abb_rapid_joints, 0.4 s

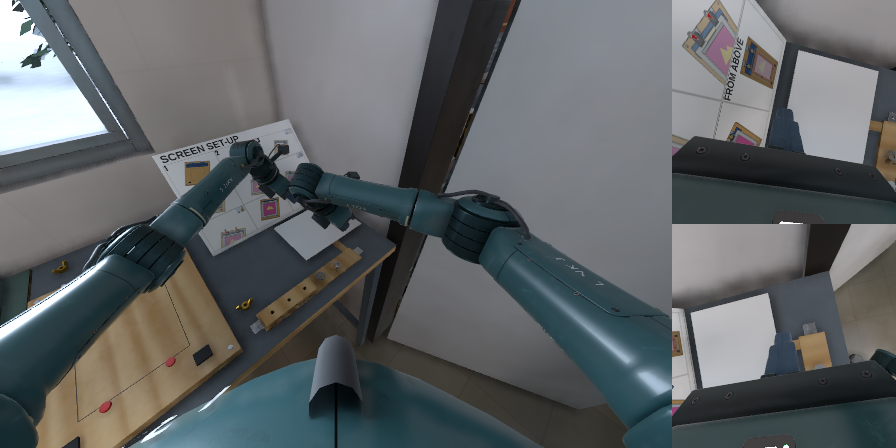R joints 76 0 -85 67 -133 101 112, 560 -21 83, 34 -37 -87, -74 -67 0, 0. L joints 64 15 -43 47 -121 73 -30, 686 136 79, 33 -36 -87, -74 -67 0, 0. Torso joints 373. Base. Head 0 43. Camera 112 0 506, 73 0 -68, 0 -100 0
T_ROB_R: MoveAbsJ [75.7,0.4,-84.6,67.0,-133.0,100.9,111.5], vmax, fine, tool0;
T_ROB_R: g_MoveTo 0.0;
T_ROB_L: MoveAbsJ [64.4,14.6,-43.2,47.5,-121.0,72.8,-30.1], vmax, fine, tool0;
T_ROB_L: g_MoveTo 0.0;
Set_torso [372.7];
Set_base [0.0,0.0,0.0];
Set_head [0.0,43.0];

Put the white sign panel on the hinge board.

T_ROB_R: MoveAbsJ [73.0,-1.0,-86.5,63.3,-134.7,97.0,111.6], vmax, fine, tool0;
T_ROB_R: g_MoveTo 0.1;
T_ROB_L: MoveAbsJ [62.9,13.3,-43.4,42.9,-120.4,68.5,-33.6], vmax, fine, tool0;
Set_base [-0.2,0.0,0.0];
